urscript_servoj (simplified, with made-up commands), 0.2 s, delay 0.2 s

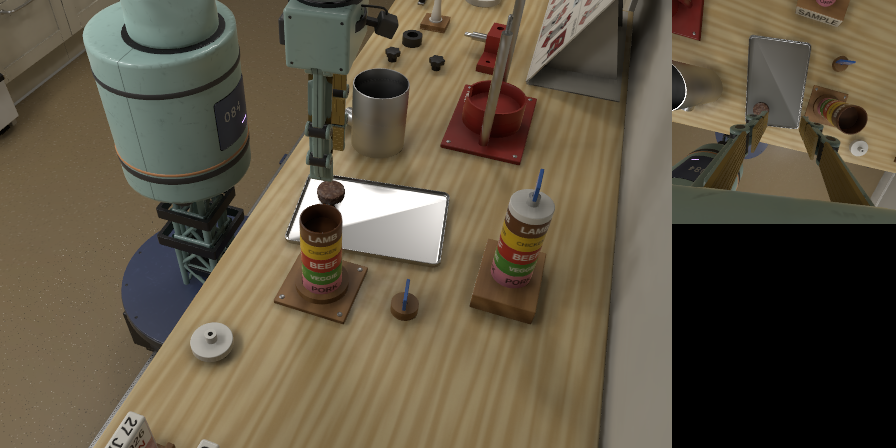R joints 32 21 138 -2 21 -36, 445 -262 157, 0 -1 -100, 11 -99 1, 64. Torso joints 154. Camera 702 -941 734, -24 66 -71, 94 34 1
servoj([0.5541, 0.3598, 2.4001, -0.0332, 0.3736, -0.6355])
rq_move(163)
set_torso([0.154])

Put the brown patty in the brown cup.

servoj([0.4798, 0.4506, 2.5232, 0.0126, 0.1629, -0.4727])
